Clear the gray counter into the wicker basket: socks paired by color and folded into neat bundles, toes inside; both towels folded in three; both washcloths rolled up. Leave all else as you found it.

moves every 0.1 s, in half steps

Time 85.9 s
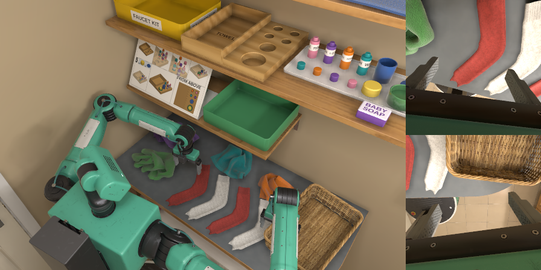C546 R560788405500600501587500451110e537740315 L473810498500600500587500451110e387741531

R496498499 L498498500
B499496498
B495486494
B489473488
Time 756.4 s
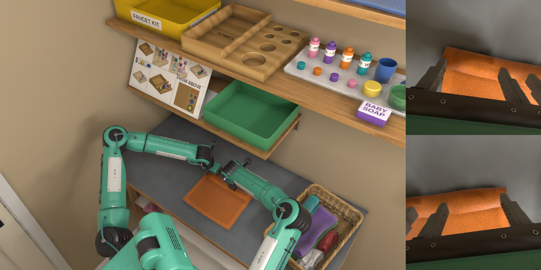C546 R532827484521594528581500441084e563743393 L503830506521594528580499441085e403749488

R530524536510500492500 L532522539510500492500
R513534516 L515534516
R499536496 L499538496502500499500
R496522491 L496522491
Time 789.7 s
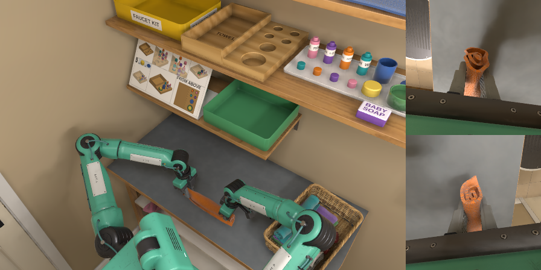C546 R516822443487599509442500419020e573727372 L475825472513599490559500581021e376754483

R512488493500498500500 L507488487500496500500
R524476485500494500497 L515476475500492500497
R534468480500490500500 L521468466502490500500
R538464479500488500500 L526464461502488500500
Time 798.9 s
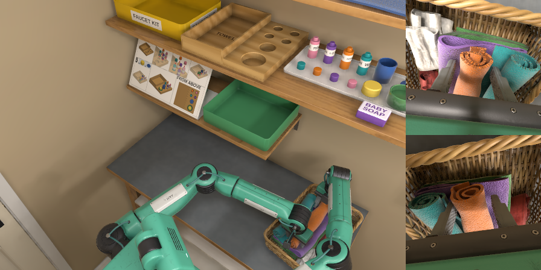C546 R620824450488599489570500428059e594764368 L584826415512599510431501572060e493764449

R496446501500502498500 L494448500500502500500
R494446500500504498500 L491448502500504500500
R490448498500506500500 L485450502500506500500
R485452494500508500503 L477452502500506500503
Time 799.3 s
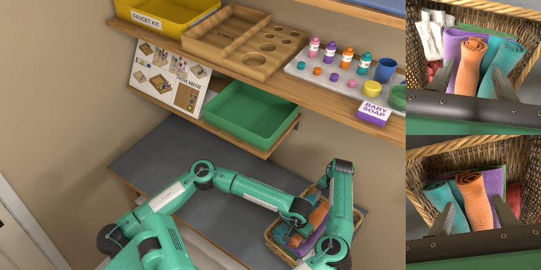C546 R619813450488599490568500427063e593759368 L583815416512599510433501574063e491758449

R482456491500508500500 L470456503500506500500
R480460491500506500500 L470462505500506500500
R487476495 L481476501
R495492497 L492490500500502500500
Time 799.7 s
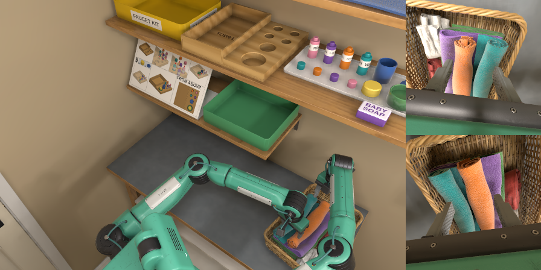C546 R615806449488599490565500424066e594755365 L578807416512599510435501576066e487754453

hold
R498498500
L494498500500502500500
R496494499 L483494504500506502500
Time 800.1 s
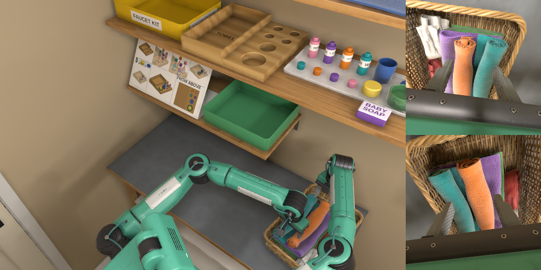C546 R616806449488599490565500424066e594755365 L578807416512599510436501577066e487754453

R497492495500500498504e496492501 L469490509499512504504
R496490493 L456486512496520507500
R494488490503500497503 L445484515496524509506
R493490486 L435484519496526509500
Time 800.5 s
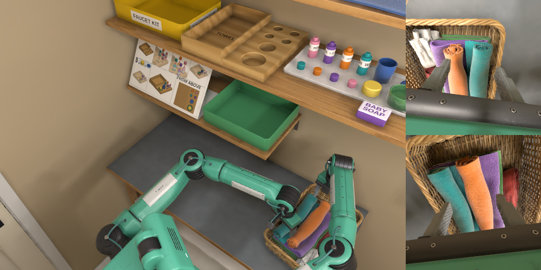C546 R615804448489599491565500424072e594752363 L569805419508599506447499585073e482753459

R490488481503498497503 L431484522493528511500
R486490480 L428486523493530511500
R483492477503498497503 L428488525495530511505
R476494473505498495500 L427490529496532507500
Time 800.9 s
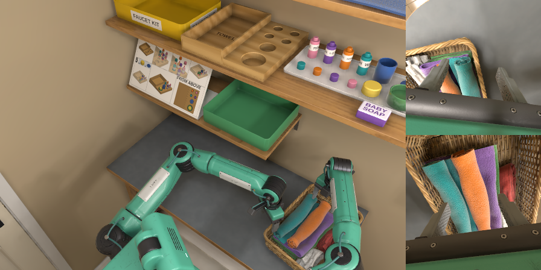C546 R613803443492599493566500425078e597750356 L554802424501600501467500595078e471753469

R471494468508498494503 L427490529500532502500
R463496458508498492500 L424490532500532500500
R455496450508496492503 L425492535500532500504
R449496442508496492500 L425494537500532502500
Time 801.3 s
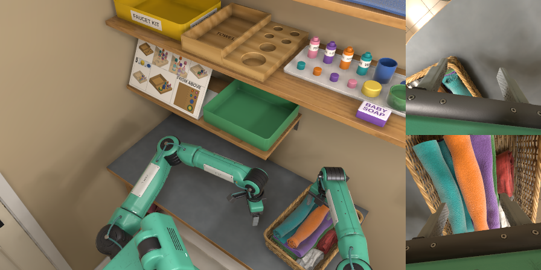C546 R607802436497600498567501426084e601747342 L540801430501600500489500599082e457755479

R445496439508498494504e510488428 L425494537500532502500
R442496436508498494500e507490430 L425494537500532500500
R440496435508498494503e506496434 L427496537500532500504
R441496438508496494500e503498437 L429498538502532500500
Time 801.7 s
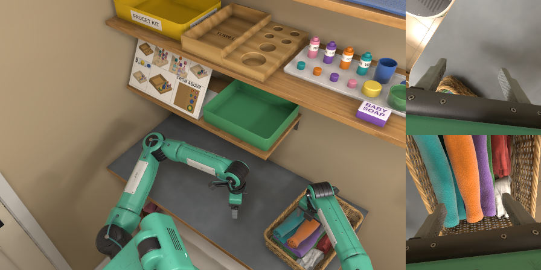C546 R594802421504600506568501427091e603745325 L522800440501600499517500599086e442758486

R443498438508496494500e502500441 L430498540502530500500
R442498442508498494500e501502447 L433498539500528500500
R442500444508500494505e500504452 L435498537500526502503
R439504446505500495500e500506457 L435500537500526502500
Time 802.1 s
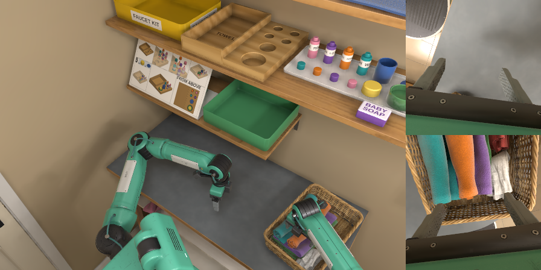C546 R582802408510599513570502428096e603745311 L507800448500600500538500592089e426761491

R437504445505498495500e499504463 L437500538500526500500
R439504448507498496500e496504466 L441498537500524500500
R444506453507498496504e497504472 L449498532502522500500
R452506461e499502481 L458500527502518500500
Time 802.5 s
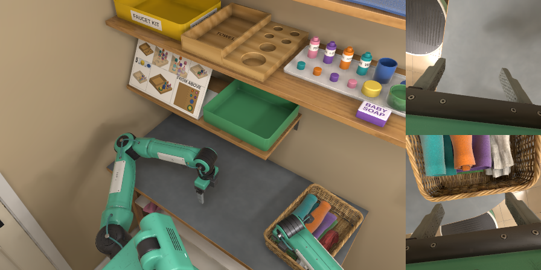C546 R569804396514597518571503429100e602746303 L495799456501600500555500584089e411765493

R462504470502500499500 L468500519500514500500
R480502483 L483500512
L493498502
R499498498
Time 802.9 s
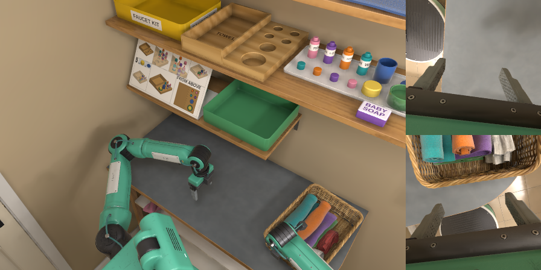C546 R564805392514597519571504429100e602747301 L490800459501600500560500580089e406766493

hold
R498498500
L498498500
hold
R500498500
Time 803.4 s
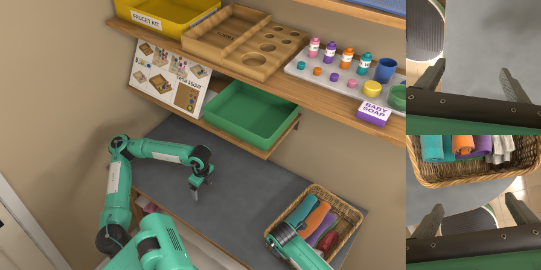C546 R564805392514597519571504430100e602747301 L491800459500600500560500580089e406766493

hold
hold
L498498500500502500500
hold
L499500498500500500500
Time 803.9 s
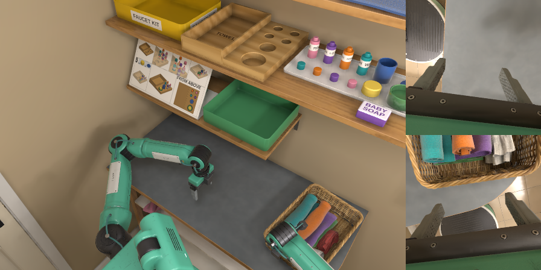C546 R564805392514597519571504430100e602747301 L491800459500600500561500579089e406766493

hold
hold
hold
hold
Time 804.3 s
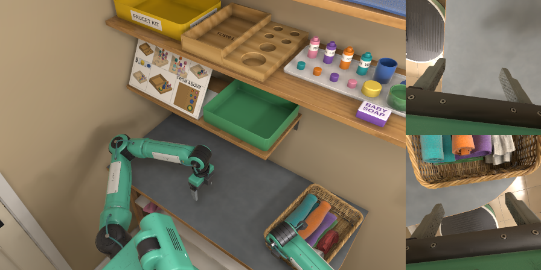C546 R564805392514597519571504430100e602747301 L491800459500600500560500580089e406766493

hold
hold
hold
hold
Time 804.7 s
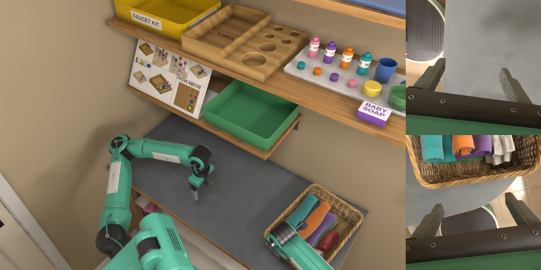C546 R564805392514597519571504430100e602747301 L491800459500600500560500580089e406766493

hold
hold
hold
L498498500
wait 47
done
